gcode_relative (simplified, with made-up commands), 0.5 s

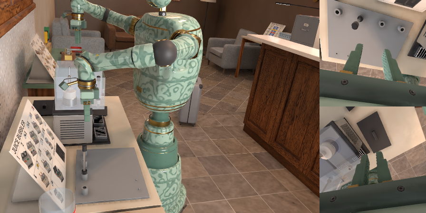R 363 -378 432, 0 0 -100, -57 -82 0, 15. L 507 258 269, -1 0 -100, -26 -97 1, 37. Base. Camera 815 1262 762, -50 -78 -38, -86 50 10

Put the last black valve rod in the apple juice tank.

T2 G91 G1 X19.7 Y43.6 Z-55.8
